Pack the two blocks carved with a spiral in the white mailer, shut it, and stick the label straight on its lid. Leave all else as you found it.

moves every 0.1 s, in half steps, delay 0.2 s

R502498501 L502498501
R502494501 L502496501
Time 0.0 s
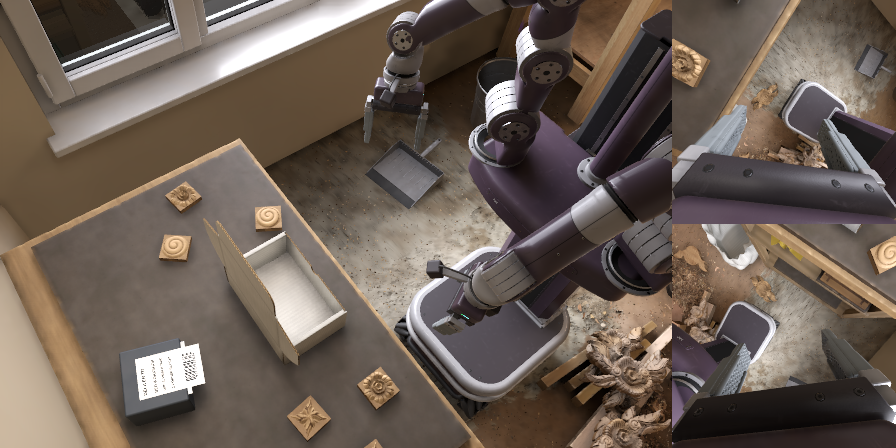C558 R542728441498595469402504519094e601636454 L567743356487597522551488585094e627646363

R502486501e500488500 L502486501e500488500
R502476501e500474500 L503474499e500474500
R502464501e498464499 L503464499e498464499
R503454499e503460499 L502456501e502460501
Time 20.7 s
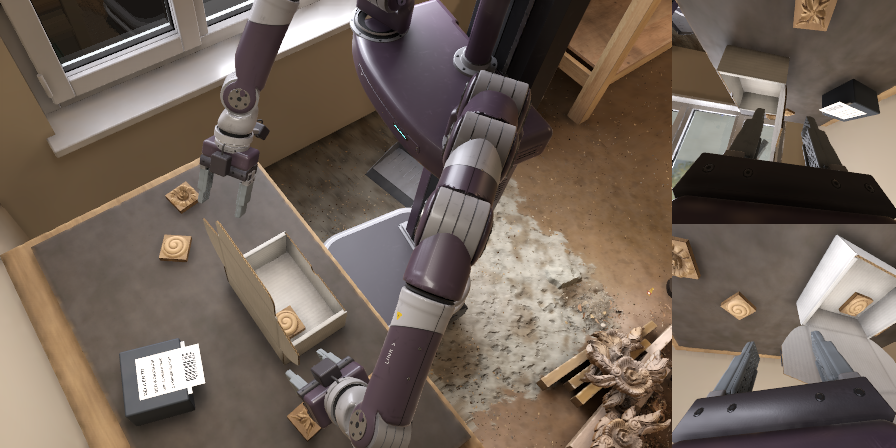C558 R454732401480586453593501463069e500633464 L500727321459572557419500442050e548654345

R426562516482474503500
R440560510484478503500
R458548506486484504500
R474532502491490503500
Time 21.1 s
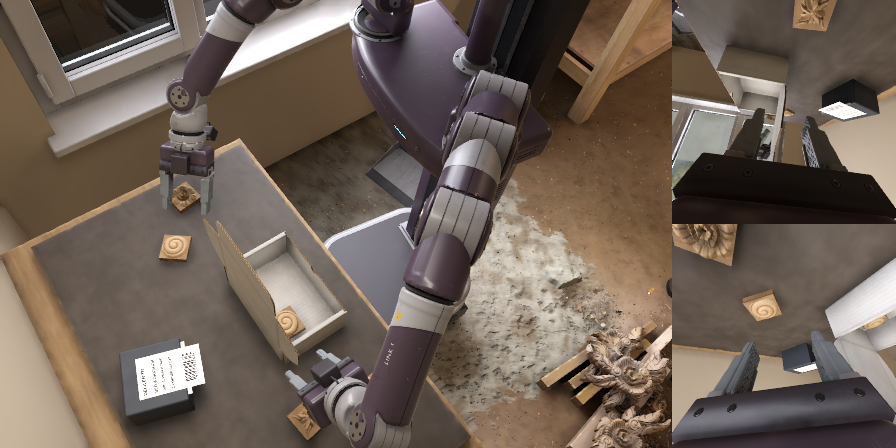C558 R435744407492580441599499485069e485654469 L500727321459572556419500442050e548654345

R487514500495494503500
R497504501
hold
R502500501500502500500
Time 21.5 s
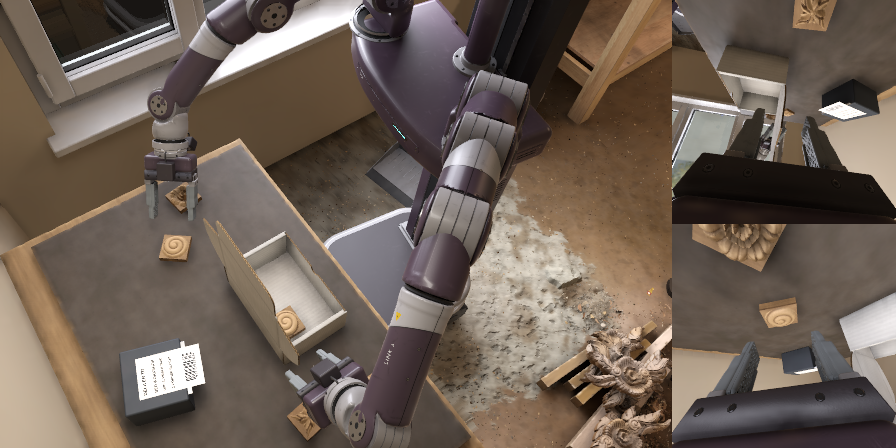C558 R428752407497576435600500495069e478666471 L500727321459572557419500442050e548654345

hold
R501498503500500500511
R500504500
R500512494
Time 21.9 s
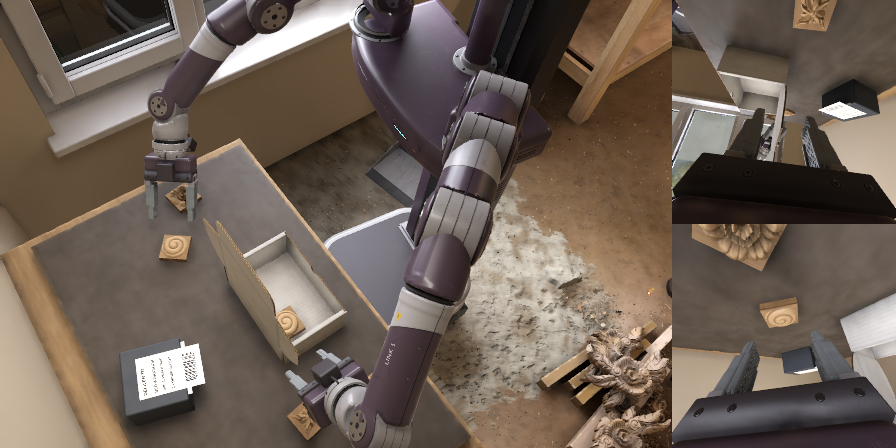C558 R428752407496576435600500494069e479666471 L500727321459572557419500442050e548654345

R499522485
R498532479
R497540476500502500500
R496544473
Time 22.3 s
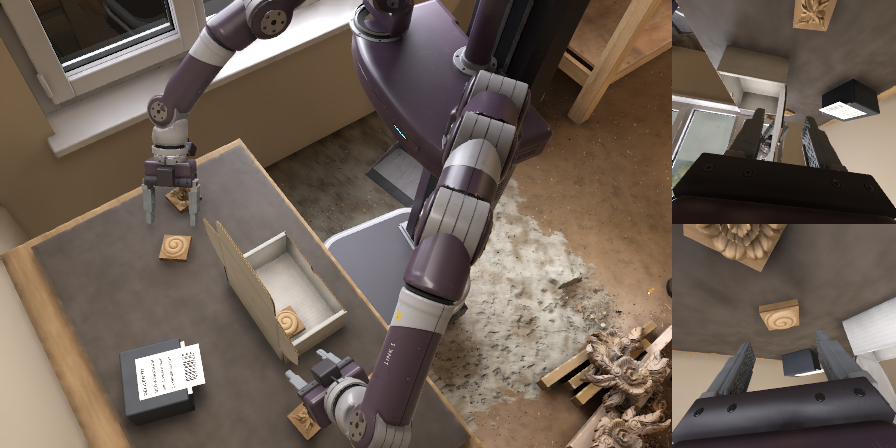C558 R427755405497576435600500495080e478670470 L500727321459572557419500442050e548654345

R498540479
R499532485
R499522489
R500512494
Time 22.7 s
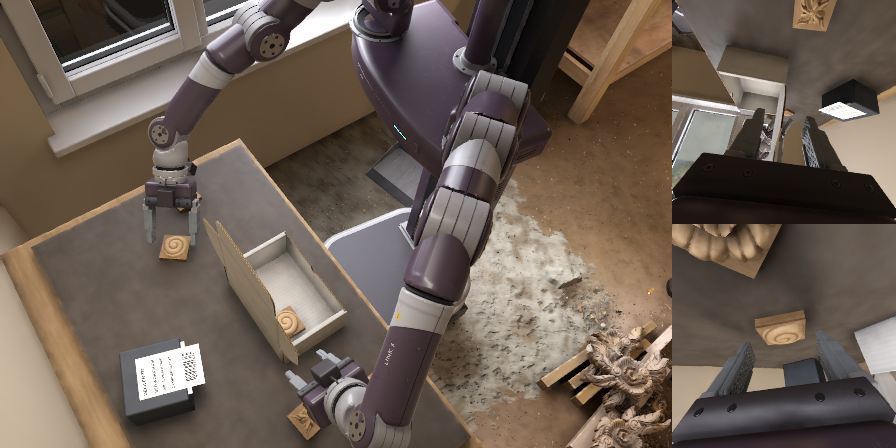C558 R427765399497576435600500494080e477680466 L500727321459572557419500442050e548654345

R501504498
hold
R501498503
hold
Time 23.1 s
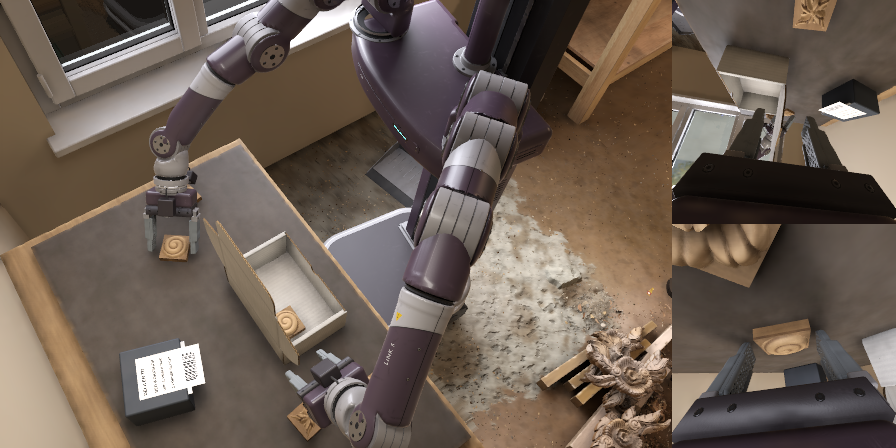C558 R426769397496576435600500494080e476684465 L500727321459572557419500442050e548654345

R501498503500500500471
hold
hold
hold
hold
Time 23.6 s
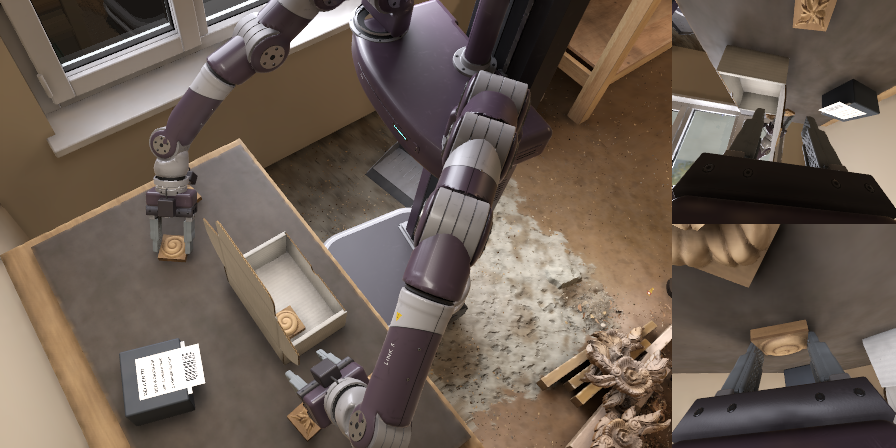C558 R426769397496576435600500494058e476684464 L500727321459572557419500442050e548654345

R503490503498500499493
R503482503498500499504
R513470504501504498500
R527458507501508496500
R547450511502512492500e525422500 Le498504499
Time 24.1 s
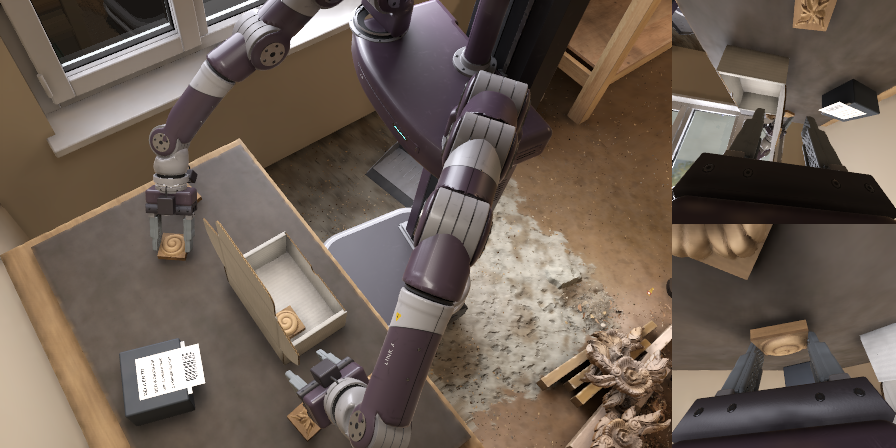C558 R427766397496575435600499493057e477683465 L500727321459572557419500442050e548654345

R567446513504518489500
R584448512508524488500
R595452511510528488500
R597454504512530495500
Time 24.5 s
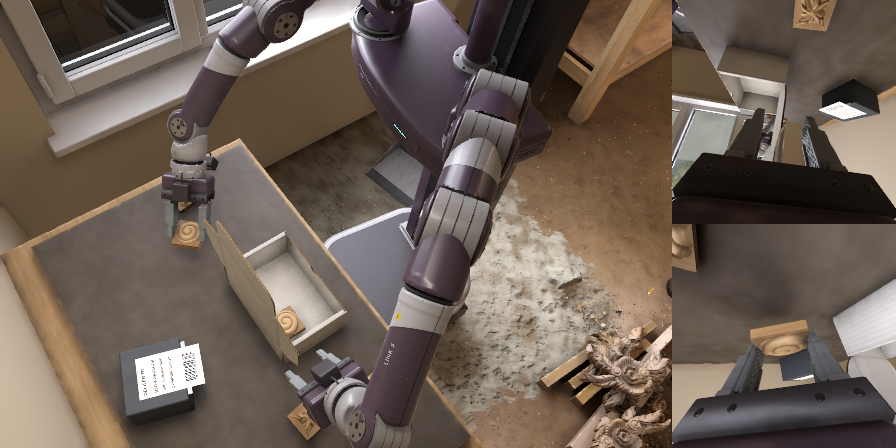C558 R438756399492577437598494481057e483667465 L500727321460572557419500442050e548654345

R597456493514532502500
R589462478512536508500
R581468463510540514500
R570480445503544516500
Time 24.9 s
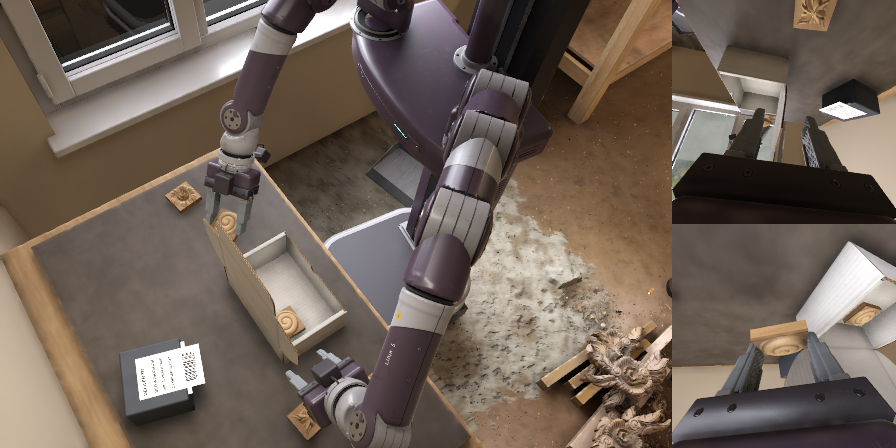C558 R459746398478582447590496457057e500649464 L500727321459572557419500442050e548654345

R560494429496544513500
R550504428491542510500
R538508432487536506500
R527510450489526503500e527544462 Le500500500
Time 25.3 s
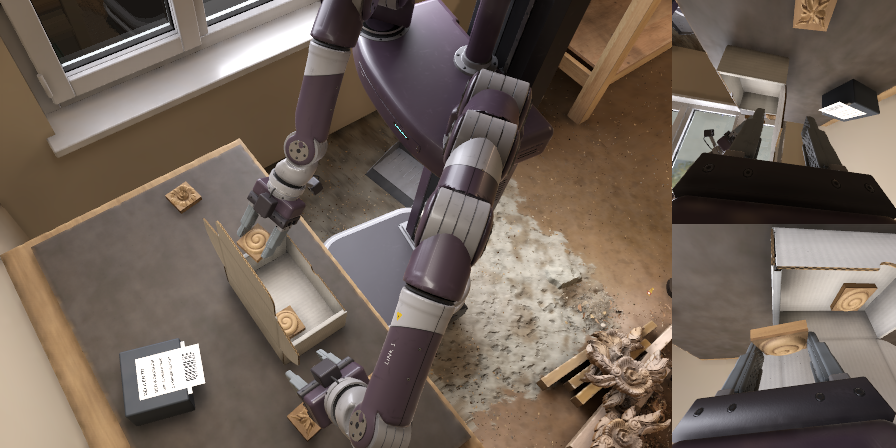C558 R474743384455579459571504429057e516646454 L500727321459572557419500442050e548654345

R517508468491516501500
R509502486496508501500
R503498497
hold
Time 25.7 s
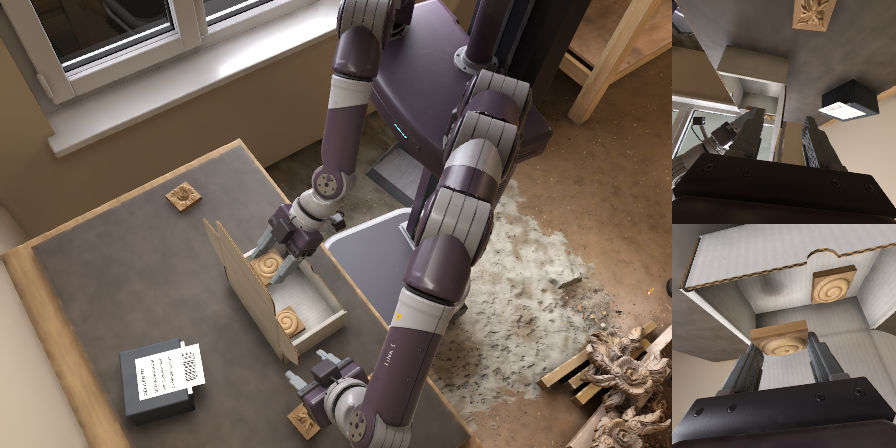C558 R479746374446576464556500417057e523654445 L500727321459572557419500442050e548654345

hold
R497504501
R496514501
R494528498
R492540498
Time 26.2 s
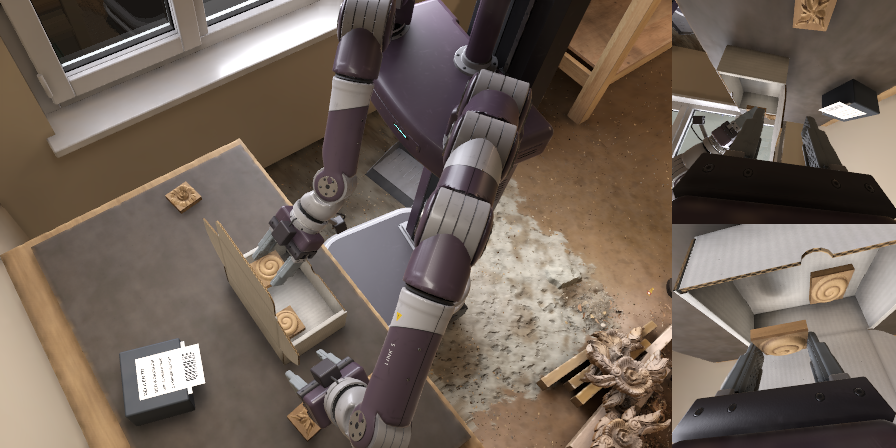C558 R479746374446576464556500417057e523655444 L500727321459572557419500442050e548654345

R489548494497498501500
R487552494
R490550497
R492544498500498500500
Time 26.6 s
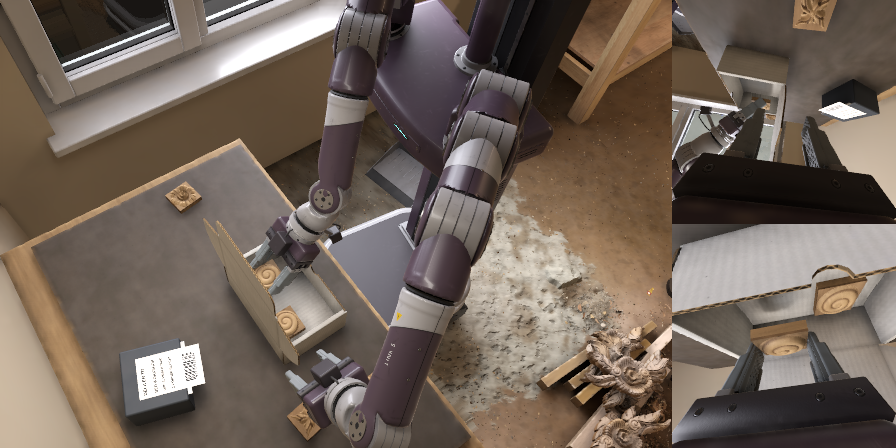C558 R477755372446576463556500417057e521662441 L500727321459572557419500442050e548654345

R494534498
R496526499
R498516499
R499508502
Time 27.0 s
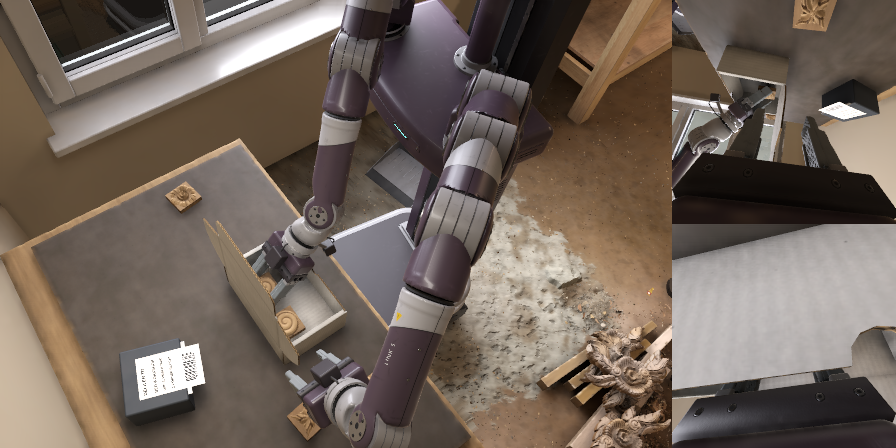C558 R475765371446576463557501418057e520672439 L500727321459572557419500442050e548654345

R499502502
hold
hold
hold
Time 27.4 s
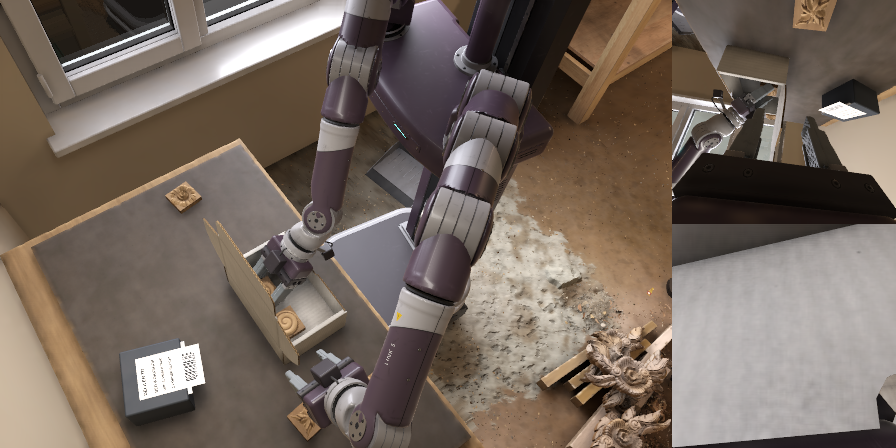C558 R474768370446576463557500418057e519675439 L500727321459572557419500442050e548654345

R501500503500500500512
hold
hold
hold
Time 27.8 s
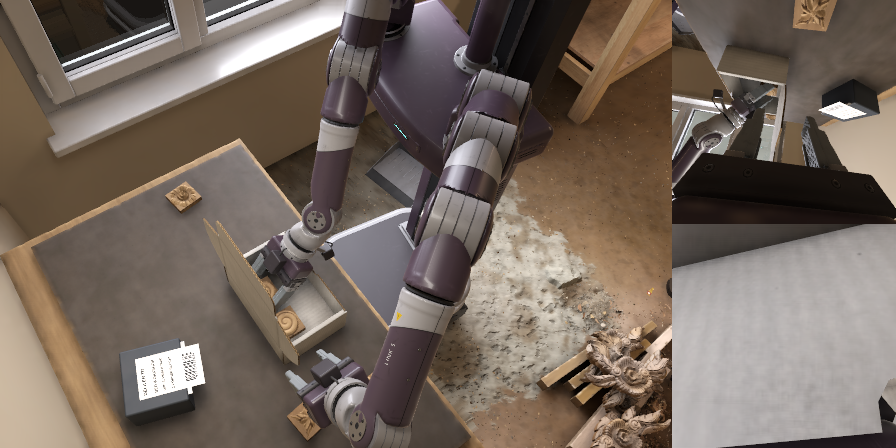C558 R474768370446576462557500418069e519675439 L500727321459572557419500442050e548654345

R501492504
R503480505
R505464506
R508446507e507458511 Le501506498
R510432514499496502500
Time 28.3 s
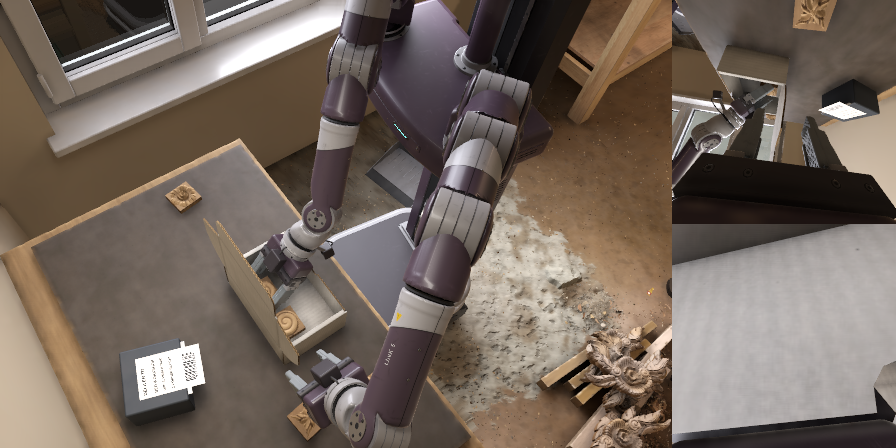C558 R474766371446576462557500418069e519673439 L500727321459572557419500442050e548654345

R511424525499490504500
R511428533498484508500
R509440538497476510500
R504454541495472509500
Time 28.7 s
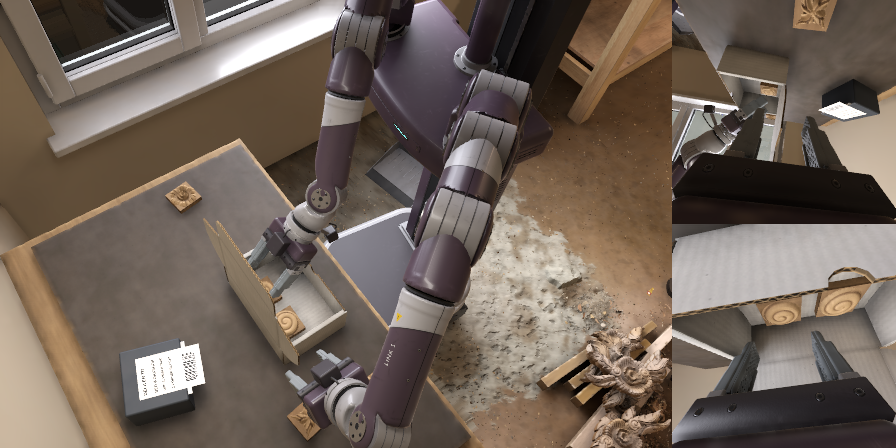C558 R477753373447574460560500420069e521661445 L500727321459572557419500442050e548654345

R502464540496472511500e501476561 Le500504500
R501470538496474511500e497472543 Le500506500
R500474534499476510500e493468529 Le500506500
R497476530499476510500e490470524
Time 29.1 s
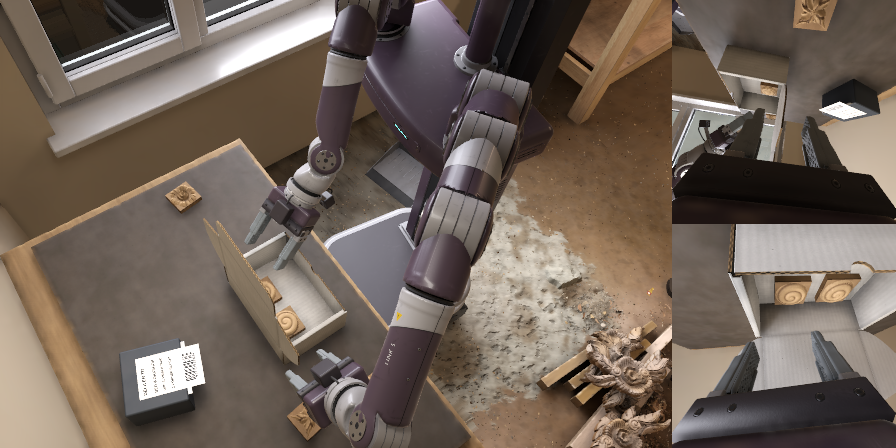C558 R478742381450569447575503434069e522653459 L500727321460572557419500442050e548654345

R494476532501474511500e487470521 Le500504500
R490478530501472511500
R485478529502472513500
R478480529505472512500
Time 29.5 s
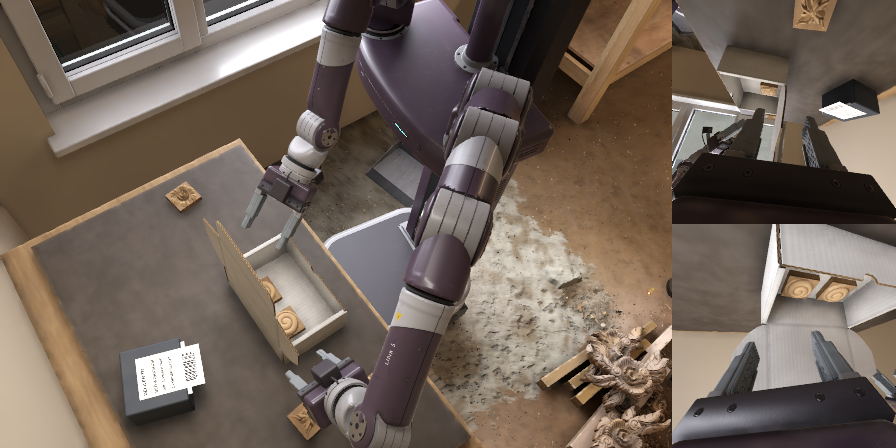C558 R477736388456565438586510449069e521646466 L500727321459572557419500442050e548655345

R472482529509472511500
R464486528512472510500
R459490525510472507500
R457494522511474504500
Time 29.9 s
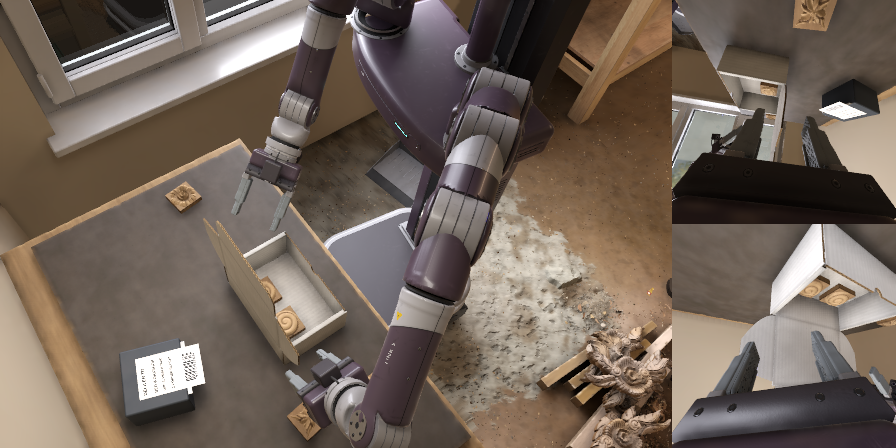C558 R472732394464564432593519469069e516642471 L500727321459572557419500442050e548655345

R458496518513474500500
R462496515512474495500
R465494512511472493500
R467494504507470490500
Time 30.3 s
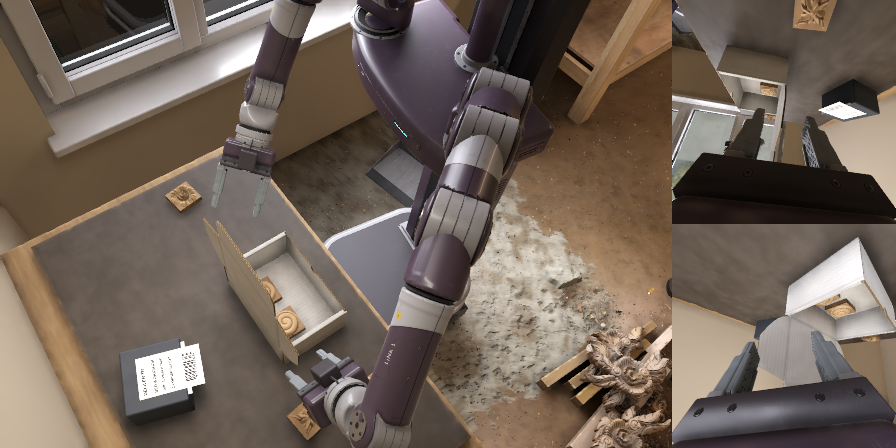C558 R462731399477569431597524491069e505636469 L500727321459572557419500442050e548655345

R469492499506466489500
R471490491504462487500
R471488485501456484500
R472488483501454484500
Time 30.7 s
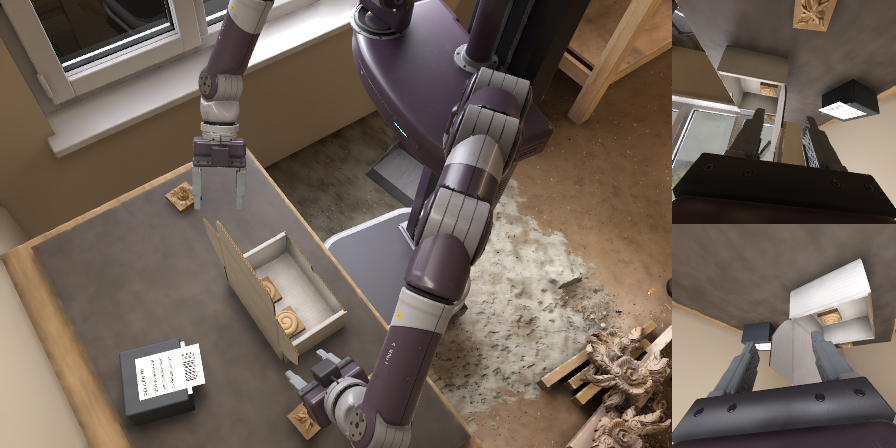C558 R454730400498574433597516515069e490633465 L500727321459572557419500442050e548655345

R476490484501458484500
R481492486498466487500
R488494490497476491500
R495494494497486495500
